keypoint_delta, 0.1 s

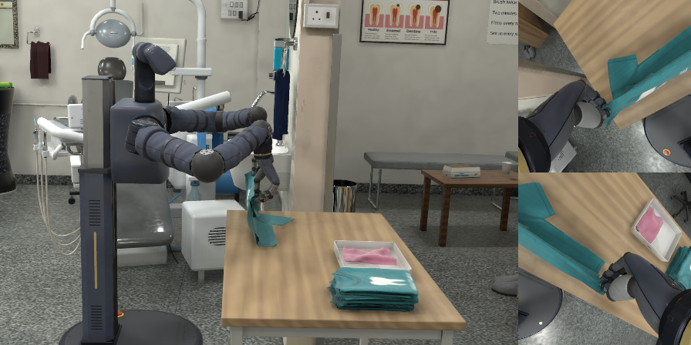R 10 541 2145, -49 87 -1, 87 49 2, 0, tips 16 49 121, 17 59 126, 3 53 124, -13 50 122, -27 52 110. L -2 541 2510, -50 87 -1, -87 -50 -2, 0, tips 19 -48 121, 16 -61 126, 4 -51 124, -13 -50 122, -27 -52 109. Base. Camera 705, 1 21 98, 100 -3 0

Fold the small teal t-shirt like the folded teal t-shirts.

R490503499491495500490496500t504523487i503478491m501493497r500500500l500500500 L489503500492495500491496499t501475485i504525490m501506497r500500500l500500500 B500500500
